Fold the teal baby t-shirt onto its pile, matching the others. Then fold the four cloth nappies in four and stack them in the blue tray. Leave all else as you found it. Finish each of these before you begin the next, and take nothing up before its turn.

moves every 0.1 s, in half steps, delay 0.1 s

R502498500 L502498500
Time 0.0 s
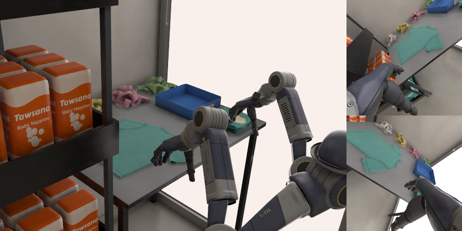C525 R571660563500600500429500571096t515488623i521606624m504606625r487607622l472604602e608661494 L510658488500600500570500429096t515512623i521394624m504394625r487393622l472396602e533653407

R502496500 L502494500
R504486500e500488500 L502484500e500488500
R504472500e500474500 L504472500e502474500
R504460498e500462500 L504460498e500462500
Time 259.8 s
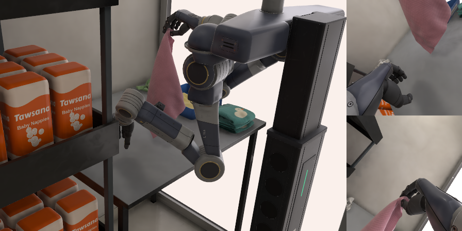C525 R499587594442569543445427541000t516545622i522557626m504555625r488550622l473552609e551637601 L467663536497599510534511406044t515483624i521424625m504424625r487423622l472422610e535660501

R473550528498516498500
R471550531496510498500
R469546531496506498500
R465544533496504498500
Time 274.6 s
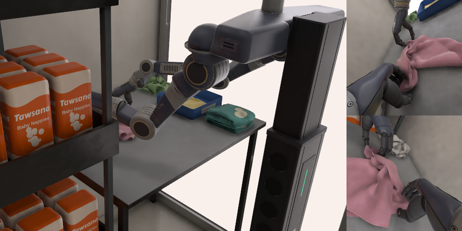C525 R452685637496600500400496500033t515525623i521571625m504573625r487571622l472572609e553630616 L423685590500600505491505400041t515481624i521426625m504424625r487427622l472425610e487643531

Rt501516496i499491498m500494499r500496500l500497500 L504502500t501486497r500503500l501503500
Rt500506499m500494500r500495500l500495500 Lt499509502i500497501m500501501r500499500l501499500
Rt500497502i500499501r500494500l500495500 Lt499516503i500494501m500499501
Rt499493503r500495500l500495500 Lt499513503i500493501
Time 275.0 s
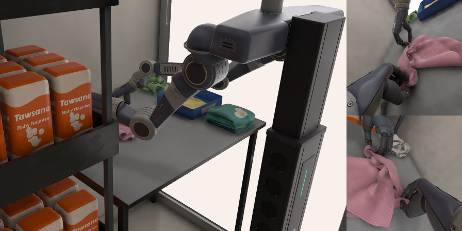C525 R451686637496600500400496500006t516543620i520560623m504566624r487566622l472568609e553630615 L423686590500600505491505401026t516470623i521431625m504428625r487428622l473427610e487643531

Rt499493503i501502502m500499501r500496500l500496500 Lt500509501i500498500
Rt499494502m500500501r500498500 Lt500500501i500502500m500501500r500506500l500506500
Rt499492502i500504501m500502501r500502500l500502500 Lt501492499i500506499m500502499
Rt499490502i500506501m500503501r500506500l500506500 Lt501484497i500509499m500504499
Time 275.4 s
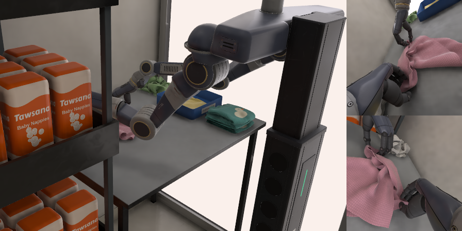C525 R451686637496600500400496500012t516536622i521562625m504565625r488561622l472563609e553630615 L423685590500600505491505401034t515477624i521428625m504428625r487430622l473428610e487643531

R504502498t500490502i500506501m500503501r500507500l500507500 Lt501480495i499510498m500505499
Rt500490502m500502500 Lt499506501i500498501m500501501r500497500l500497500
Rt500491502 Lt499514503m500499501
Rt500491502 Lt499514503m500498501
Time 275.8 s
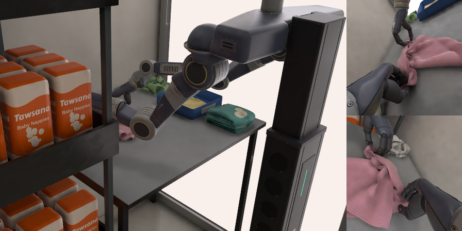C525 R451685637496600500400496500023t515529624i521568626m504568625r487568622l472570609e553630615 L423686590500600505491505401019t515467622i521434625m504432625r487431622l473430610e487643531

Rt500492501 Lt500509501
Rt500498500i500499499r500497500l500497500 Lt500503501i500501500r500503499l500503500
Rt500506499i500496499m500499500r500493500l500493500 Lt500496500i500504499m500501500r500507499l500506500
Rt500502500i500498500m500498500r500498500l500498500 Lt501489498i500507498m500503499r500506500
Rt501507499i500497500r500497500l500497500 Lt502482495i500509497m500505498
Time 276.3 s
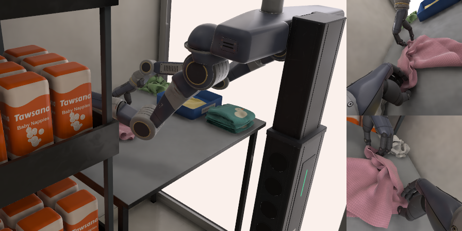C525 R451685637496600500400496500026t515527624i521567625m504568625r487566622l472568609e553630616 L423685590500600505491505401028t515474624i521432625m504430625r487433621l473431610e487643531

Rt502514496i500493498m500496499r500497500l500497500 Lt501487497i500506499m500504499l500502500
Rt502517495i500490497m500495498 Lt500498500i500501500m500502500r500502500
Rt501514495m500495498r500497500 Lt499502501i500500501l500502500
R504500498t501510496i500494498m500496499r500498500l500498500 Lt500496499i500503500m500503500r500503500l500503500
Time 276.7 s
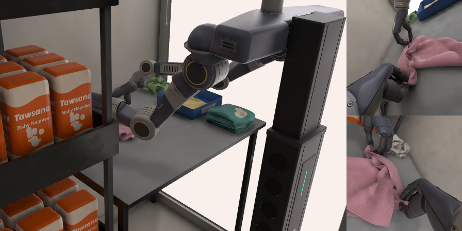C525 R452686637496600500400496500006t516540621i521559623m504563624r487562622l472564609e553630615 L423686590501600505491505401007t516459621i521440623m504435624r487437622l473435610e487643531

Rt500506498i500496499r500498500 Lt500496499
Rt500503500i500497500l500498500 Lt500498500i500502500r500502500l500502500
Rt500505498i499495499m500498500r500498500l501498500 Lt500499500i500502500m500502500r500502500l500502500
Rt501508497i499493498m500497500r500498500l501498500 Lt500496499i500503499m500502500r500502500l500502500
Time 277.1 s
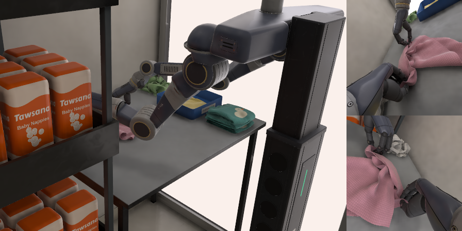C525 R452686637496600500400496500000t516543620i521558624m504560623r487559622l472561609e554630615 L423686590500600505491505401003t516458621i521442624m504438624r487440622l472438610e487643531

Rt501509497i499493498m500497500r500498500l500498500 Lt501494498i499504499m500503500r500502500l500502500
Rt501510497i500492498r500498500l500498500 Lt501492497i499505498m500504499r500502500l500502500
Rt501511496m500497499r500498500l500498500 Lt501491497i499506498r500502500
R504500500i500491497m500496499r500498500l500498500 Ll500502500
Rt501512495i499490497r500498500l500498500 Li500507498m501503499r500501500
